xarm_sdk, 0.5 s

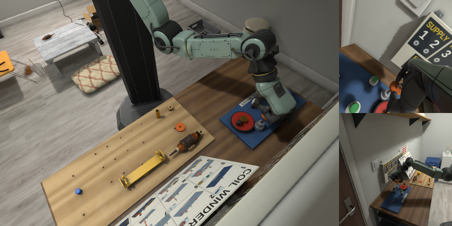R 644 423 108, 0 0 -100, 91 41 0, 19, tips 22 29 129, 23 82 131, 8 53 81, -13 50 72. Base. Camera 902 35 673, -54 9 -84, 23 97 -5
arm.set_servo_cartesian([644.5, 422.7, 108.4, 180.0, 0.1, 114.0])
arm.set_gripper_position(139)
arm.move_thumb(22.0, 29.2, 129.2)
arm.move_index(22.7, 81.8, 131.1)
arm.move_middle(8.2, 52.6, 81.2)
arm.move_ring(-13.4, 49.5, 72.3)
base.move(0.0, 0.0, 0.0)

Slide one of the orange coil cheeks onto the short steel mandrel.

arm.set_servo_cartesian([644.2, 422.2, 96.4, 179.9, 0.1, 114.0])
arm.set_gripper_position(114)
arm.move_thumb(22.4, 31.7, 128.0)
arm.move_index(23.1, 78.6, 130.0)
arm.move_middle(8.2, 52.8, 80.7)
arm.move_ring(-13.4, 49.7, 71.9)
base.move(0.1, 0.0, 0.0)
